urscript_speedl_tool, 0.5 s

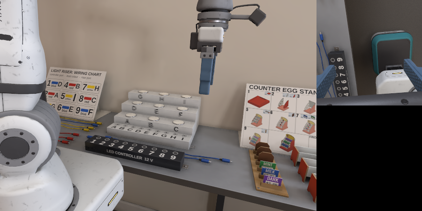R 118 84 471, 0 100 0, -31 0 -95, 110. Base. Camera 427, 1 29 96, 100 -3 0

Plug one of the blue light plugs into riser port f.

speedl(in_tool([-0.002, -0.002, 0.000, 0.00, 0.00, 0.00]), a=5)
rq_move(0)
set_base([-0.097, -0.007, 0.111])
